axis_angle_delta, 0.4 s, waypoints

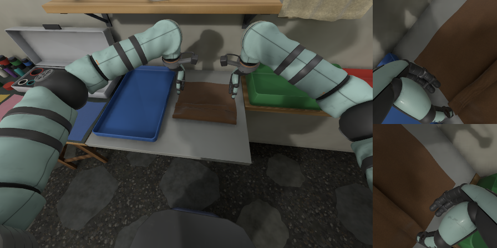R 615 -94 81, -41 2 -91, 91 -1 -41, 39, tips 13 14 104, 18 65 105, 3 65 105. L 616 112 81, -41 -1 -91, -91 1 41, 36, tips 13 -15 105, 18 -64 106, 3 -64 105. Base. Head 9 41. Camera 214 13 455, 54 11 -83, 14 -99 -4

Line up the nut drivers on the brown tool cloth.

right position: -1.2 0.4 0.2; rotation: 0.56 -0.81 -0.17 5.3; gripper: 8.1; thumb: 0.0 -2.3 -0.1; index: 0.0 2.4 -0.1; middle: 0.0 2.3 0.0
left position: -1.1 -0.7 0.1; rotation: -0.53 -0.83 0.18 5.0; gripper: 8.1; thumb: 0.0 2.6 -0.2; index: 0.0 -2.3 -0.1; middle: 0.0 -2.6 -0.1
base: 0.0 0.0 0.0
head: -0.1 0.0
